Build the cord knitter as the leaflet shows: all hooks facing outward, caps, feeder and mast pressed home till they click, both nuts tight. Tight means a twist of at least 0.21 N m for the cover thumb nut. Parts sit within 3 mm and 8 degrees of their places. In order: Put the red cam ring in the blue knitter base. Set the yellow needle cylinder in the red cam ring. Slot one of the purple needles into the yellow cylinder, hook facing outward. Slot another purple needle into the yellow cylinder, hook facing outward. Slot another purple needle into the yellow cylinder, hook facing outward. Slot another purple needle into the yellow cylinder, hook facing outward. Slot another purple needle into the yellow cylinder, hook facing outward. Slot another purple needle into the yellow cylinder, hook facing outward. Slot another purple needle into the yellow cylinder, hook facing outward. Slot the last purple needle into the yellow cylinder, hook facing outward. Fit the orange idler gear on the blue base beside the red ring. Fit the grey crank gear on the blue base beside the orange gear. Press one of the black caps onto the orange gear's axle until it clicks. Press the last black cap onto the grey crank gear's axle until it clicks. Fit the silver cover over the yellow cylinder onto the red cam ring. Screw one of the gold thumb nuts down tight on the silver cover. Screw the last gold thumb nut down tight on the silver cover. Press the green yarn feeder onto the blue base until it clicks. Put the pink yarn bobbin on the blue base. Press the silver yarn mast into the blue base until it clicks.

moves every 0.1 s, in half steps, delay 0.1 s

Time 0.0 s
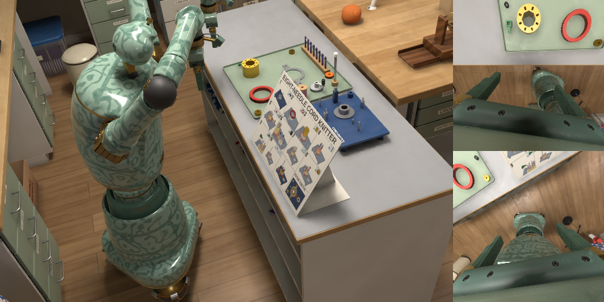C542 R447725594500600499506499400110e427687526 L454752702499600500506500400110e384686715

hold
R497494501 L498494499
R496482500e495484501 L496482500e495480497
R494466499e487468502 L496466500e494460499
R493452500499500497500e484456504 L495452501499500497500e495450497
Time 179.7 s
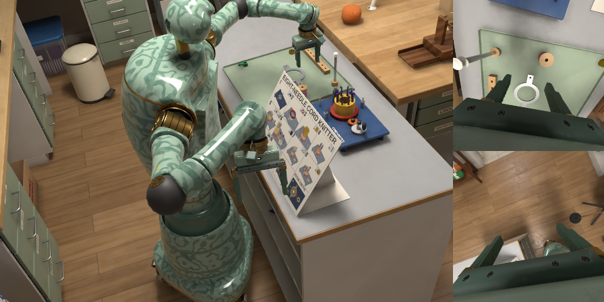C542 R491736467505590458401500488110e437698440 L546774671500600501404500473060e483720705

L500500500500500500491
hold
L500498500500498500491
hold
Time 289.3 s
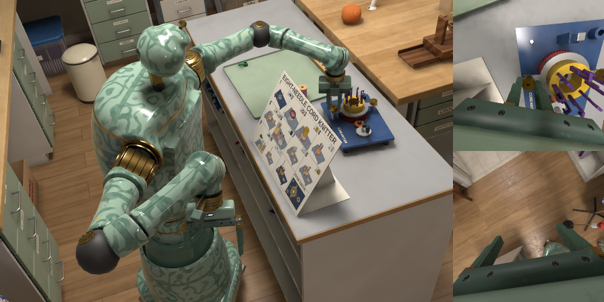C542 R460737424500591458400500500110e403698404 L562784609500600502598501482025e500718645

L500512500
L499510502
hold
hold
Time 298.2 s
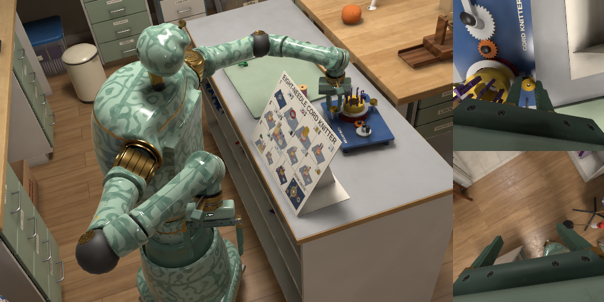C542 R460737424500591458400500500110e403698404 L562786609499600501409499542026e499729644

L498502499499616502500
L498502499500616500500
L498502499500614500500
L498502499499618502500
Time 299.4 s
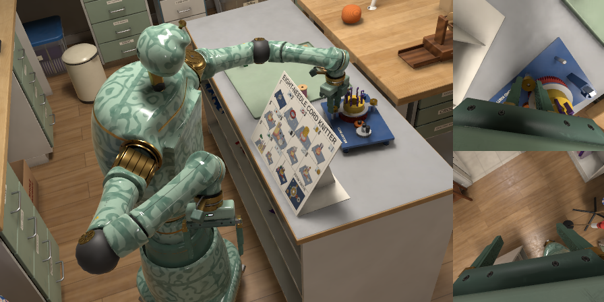C542 R460737424500591458400500500110e403698404 L562786609499600502575499566026e499734643

hold
L499500502
hold
L500498500500492500500
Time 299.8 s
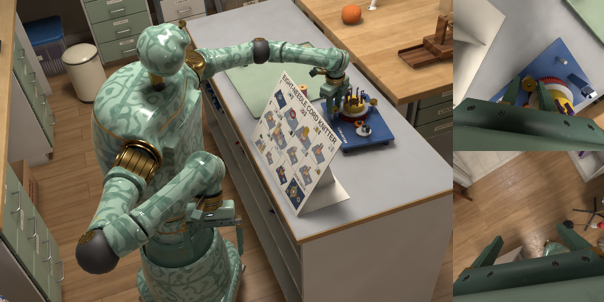C542 R460737424500591458400500500110e403698404 L562786609499600502574499567035e499734643

L500498500500450500500
L498498499500406500500
L497500501500388500500
L500498500501384498500
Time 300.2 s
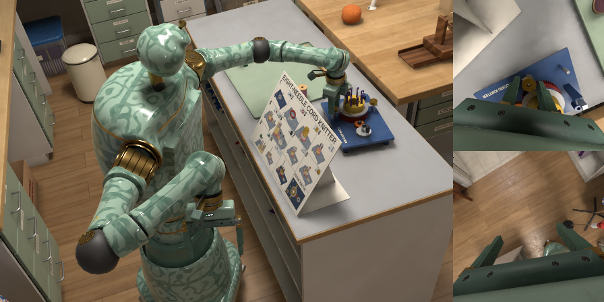C542 R460737424500591457400500500110e403698404 L562786609499600501535499594035e499733643

L500498500501382498500
L500498500500384500500
L500498500498384499500
L497500501501386498500
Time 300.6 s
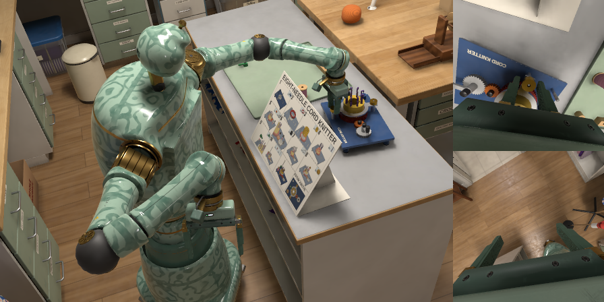C542 R460737424500591457400500500110e403698404 L562786609499600501448499585035e499731644

L498500499500384500500
L500498500500384500500
L500498500500382500500
L500498500500384500500e501482503
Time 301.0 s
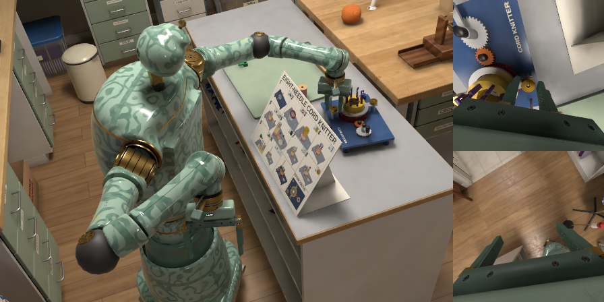C542 R460737424500591457400500500110e403698404 L562786609500600501401499513035e499728644

L500498500500386500500
L499498502500384500500
L499500502500384500500
L500500500500384500500
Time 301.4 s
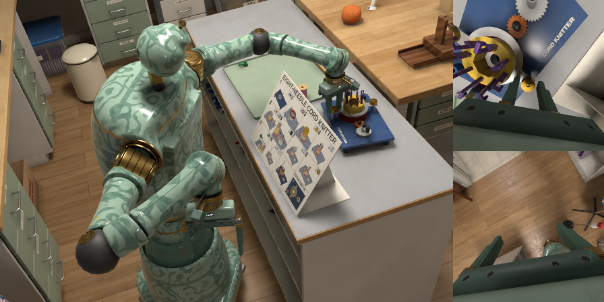C542 R460737424500591457400500500110e403698404 L562786609500600501428500431035e499725645

L498498499500384500500
L498498499500384500500
L500498500500384500500
L500498500500384500500
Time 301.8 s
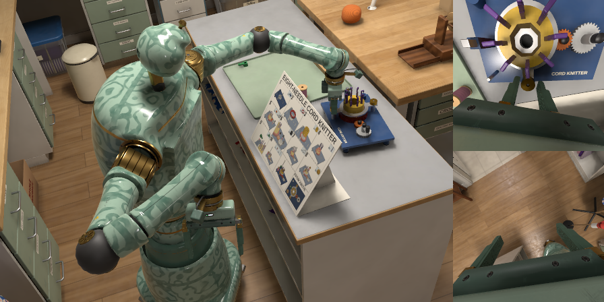C542 R460737424500591457400500500110e403698404 L562786609500600501509501400035e500723644

L500498500501386498500
L497500501501384498500e502482501
L497498501500384500500
L499498502500390500500
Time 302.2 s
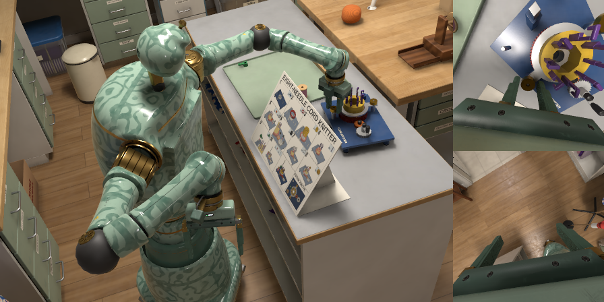C542 R460737424500591458400500500110e403698404 L562786609500600502583501445035e500720644

L500498500498434499500
L500500500500478500500
hold
hold
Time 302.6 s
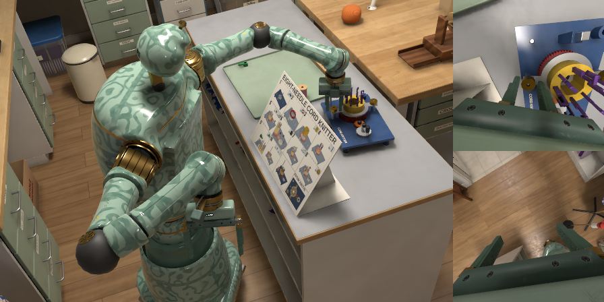C542 R460737424500591457400500500110e403698404 L562786609499600502599501483035e501719644

L497498501500500500488
hold
L500498500
hold
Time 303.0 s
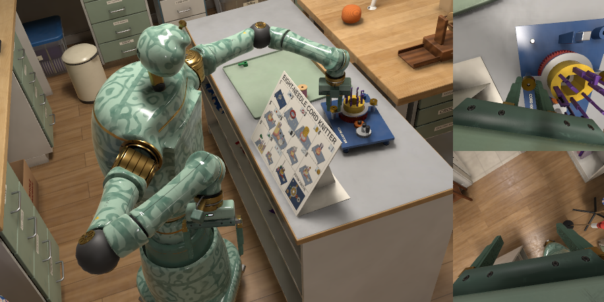C542 R460737424500591457400500500110e403698404 L562786609499600502599501483027e501719644

L500498500500510500500
L500498500500550500500
L500498500498594499500
L500498500498612499500
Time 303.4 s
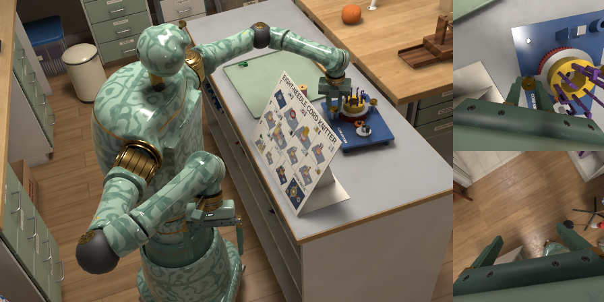C542 R460737424500591458400500500110e403698404 L562786609499600502590501457027e500721644

L500500500500614500500
L500500500500616500500
L501500498500614500500
L501500498500616500500
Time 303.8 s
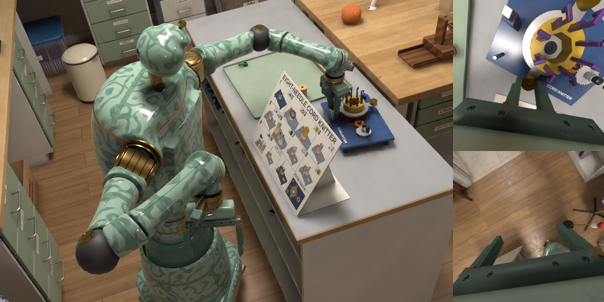C542 R460737424500591458400500500110e403698404 L562786609500600501524501403027e500724645

L501500498500618500500e501504498
L501500498500618500500
L501500498500616500500
L501500498500618500500
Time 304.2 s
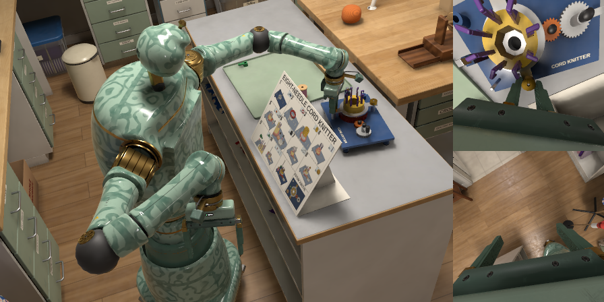C542 R460737424500591457400500500110e403698404 L562786609500600501439501421027e499725645

L501500498499616502500
L499500497499616502500
L499500497500614500500
L499500497500618500500
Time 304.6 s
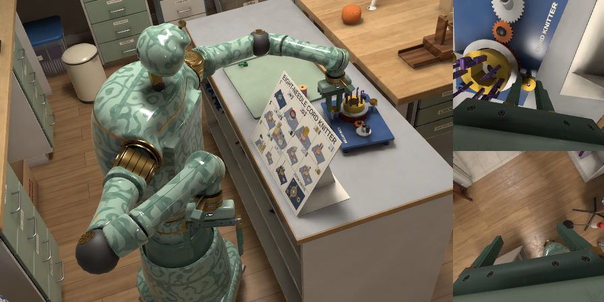C542 R460737424500591457400500500110e403698404 L562786609499600501400499498027e499728644

L499500497499618502500
L499500497499616502500
L498500496500616500500
L498500496498616499500e497506501
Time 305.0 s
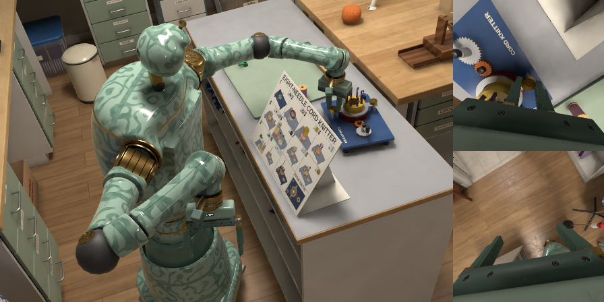C542 R460737424500591458400500500110e403698404 L562786609499600501436498577027e499731644

L497500498499616502500
L498500499499618502500
L498500499499616502500
L498500499499616502500
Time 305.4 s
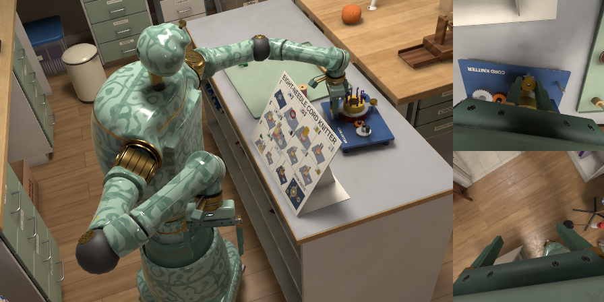C542 R460737424500591458400500500110e403698404 L562786609499600502521499598027e499733643

L498500499499608502500
L498500499500566500500
L497500501500522500500
hold
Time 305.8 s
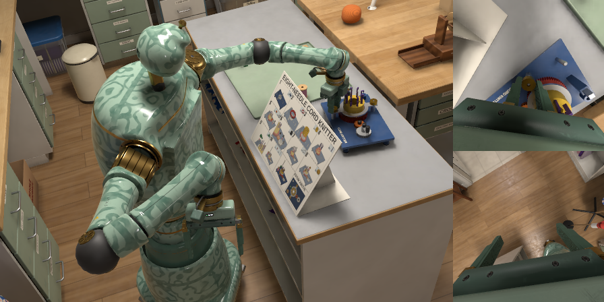C542 R460737424500591458400500500110e403698404 L562786609499600502574499567027e499735642

hold
L497500501500500500510
L498500499500500500508
hold
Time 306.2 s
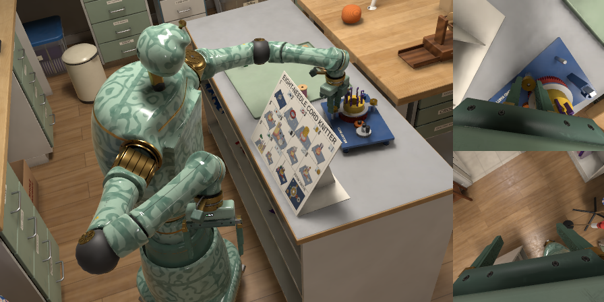C542 R460737424500591458400500500110e403698404 L562786609499600502575499566036e499735643

hold
L499498502500490500500
L499498502500450500500
L500498500500406500500
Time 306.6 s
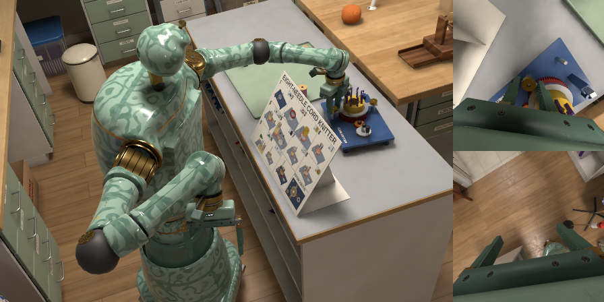C542 R460737424500591458400500500110e403698404 L562786609499600502569499573035e499734643

L498498499500388500500
L498500499500382500500
L500498500501382498500
L499498502501384498500
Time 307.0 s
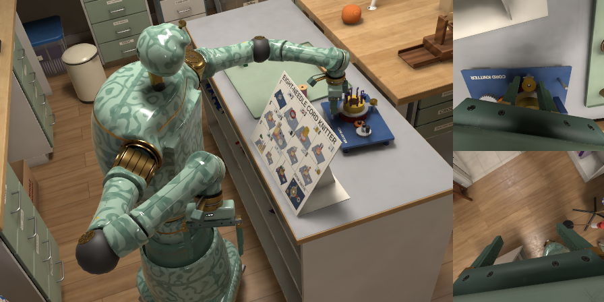C542 R460737424500591457400500500110e403698404 L562786609499600501491499600035e499732643

L500498500500384500500
L498500499500386500500e502482504
L500500500501382498500
L500498500501384498500
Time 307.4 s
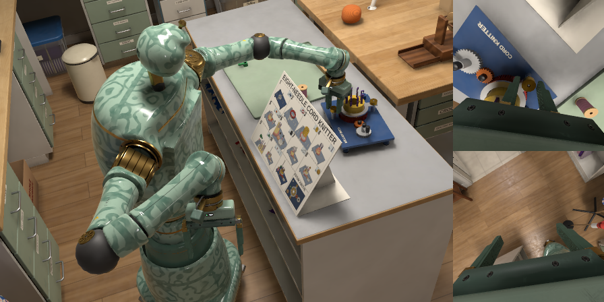C542 R460737424500591458400500500110e403698404 L562786609499600501416499555035e499729644

L498498499500386500500
L500498500498384499500
L500498500500382500500
L499498502500384500500
